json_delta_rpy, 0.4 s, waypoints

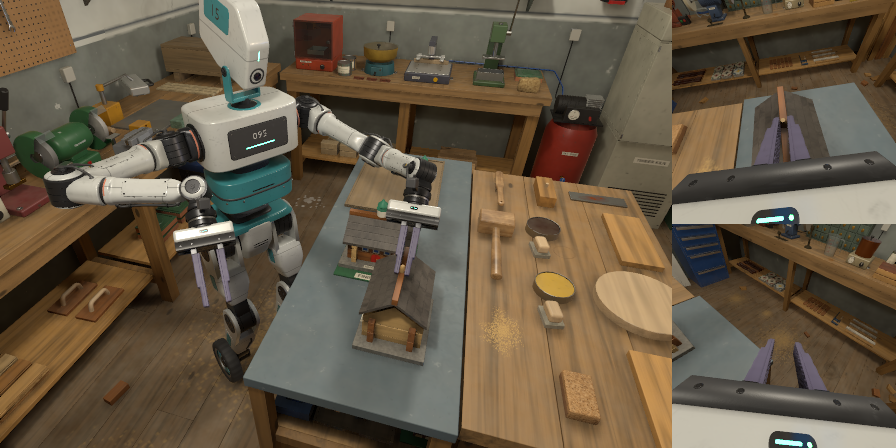R 556 -365 206, 74 -27 -61, -34 -94 0, 36. L 736 32 195, 43 -64 -64, -83 -56 0, 13. Base. Camera 1220 -575 881, -63 51 -59, 63 78 1

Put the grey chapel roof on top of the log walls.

{"right": {"position": {"x": -0.3, "y": -0.3, "z": 0.0}, "rotation": {"roll": -0.1, "pitch": 0.2, "yaw": 0.3}}, "left": {"position": {"x": -0.1, "y": -0.2, "z": -2.8}, "rotation": {"roll": 0.2, "pitch": 0.1, "yaw": -0.9}, "grip": 0.00}}
